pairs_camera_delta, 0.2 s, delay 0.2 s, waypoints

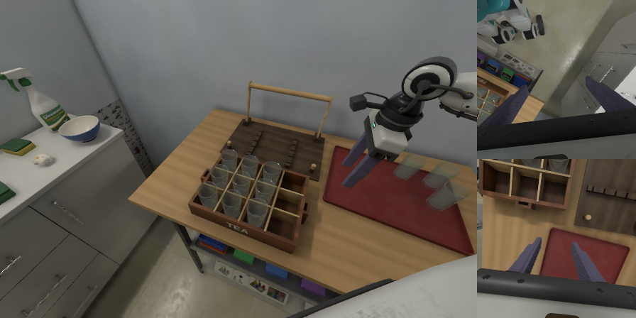R 300 36 512, -10 67 73, 36 -67 66, 66. L -394 85 197, 0 70 72, -96 21 -21, 128. Base. Head -17 46. Camera 522, 0 -70 -72

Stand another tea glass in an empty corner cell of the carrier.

R: position x=+96 y=-24 z=+21 rotation rx=+0.3 ry=+11.5 rz=+11.7 | L: rotation rx=+0.0 ry=+0.0 rz=+0.1 | base forward=+0 left=+0 turn_left=+0.0 | head pan=+0.1 tilt=+0.0
